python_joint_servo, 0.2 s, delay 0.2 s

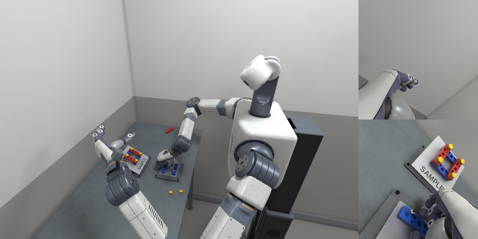R joints 72 34 -102 120 29 -87 92, 465 -95 12, -1 -13 -99, 100 2 -1, 14, tips 18 26 106, 17 66 108, 7 45 63, -10 42 56, -22 42 51. L joints 28 38 1 114 97 -44 57, 543 188 426, 3 -99 13, -99 -5 -14, 96, tips 15 12 123, 21 -106 124, 4 -106 125, -13 -107 122, -28 -104 102. Torso joints 772. Camera 204 693 784, 19 -86 -48, -97 -22 0
right.servo_j([1.258, 0.592, -1.789, 2.101, 0.501, -1.516, 1.602])
right.gripper.move(0.014)
right.move_thumb(0.018, 0.026, 0.106)
right.move_index(0.017, 0.066, 0.108)
right.move_middle(0.007, 0.045, 0.063)
right.move_ring(-0.010, 0.042, 0.056)
right.move_little(-0.022, 0.042, 0.051)
left.servo_j([0.495, 0.670, 0.025, 1.987, 1.696, -0.773, 1.002])
left.gripper.move(0.096)
left.move_thumb(0.015, 0.012, 0.123)
left.move_index(0.021, -0.106, 0.124)
left.move_middle(0.004, -0.106, 0.125)
left.move_ring(-0.013, -0.107, 0.122)
left.move_little(-0.028, -0.104, 0.102)
torso.move(0.772)

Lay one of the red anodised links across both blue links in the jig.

right.servo_j([1.260, 0.593, -1.786, 2.105, 0.505, -1.520, 1.601])
right.gripper.move(0.020)
right.move_thumb(0.017, 0.023, 0.106)
right.move_index(0.017, 0.070, 0.108)
right.move_middle(0.007, 0.044, 0.073)
right.move_ring(-0.010, 0.040, 0.064)
right.move_little(-0.022, 0.040, 0.056)
left.servo_j([0.495, 0.670, 0.026, 1.989, 1.696, -0.773, 1.004])
